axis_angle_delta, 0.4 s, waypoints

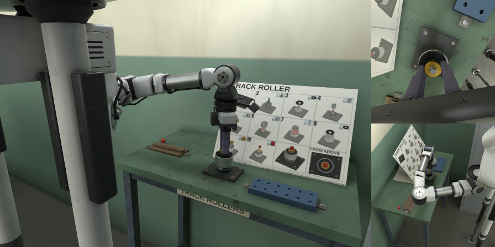R 605 -162 89, 1 -1 -100, -84 -54 0, 28. Base. Camera -85 -439 387, 82 50 -29, 52 -85 0

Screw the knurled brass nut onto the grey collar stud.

position: 0.0 0.0 -0.1; rotation: 0.35 -0.15 0.93 0.8; gripper: 3.9
base: -0.1 0.0 0.0
